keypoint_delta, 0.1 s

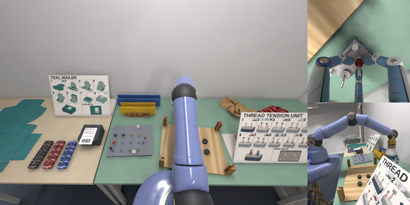R 198 732 673, 1 100 -1, -21 1 98, 26, tips 0 -21 133, 18 11 132, -18 10 132. Base. Camera 789, 0 69 72, 100 0 0

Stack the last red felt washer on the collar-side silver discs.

R498473499501501496499501505t500498500i502501500m498501500
